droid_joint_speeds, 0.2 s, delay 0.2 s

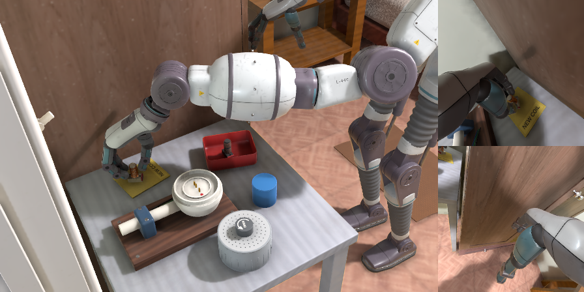R joints -5 33 -29 142 -13 -99 65, 359 -193 884, 0 -1 -100, 89 -47 0, 119, tips 21 -14 152, 30 130 154, 6 130 155. L joints 50 11 -29 61 19 -60 14, 885 119 850, 0 0 -100, -99 12 0, 23, tips 22 -38 153, 30 -80 154, 6 -82 154. Torso joints 568. Base. Camera 951 1017 1659, -23 -72 -66, -94 35 -6

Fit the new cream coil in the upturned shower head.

[0.00, 0.00, 0.00, 0.00, 0.00, 0.00, 0.00, 0.00, 0.000, 0.000, 0.000, 0.000, 0.000, 0.000, 0.000, 0.000, 0.000, 0.00, 0.00, 0.00, 0.00, 0.00, 0.00, 0.00, 0.86, 0.000, -0.005, 0.000, 0.000, 0.011, 0.001, 0.000, 0.006, 0.000, 0.000, 0.000, 0.000, 0.00]
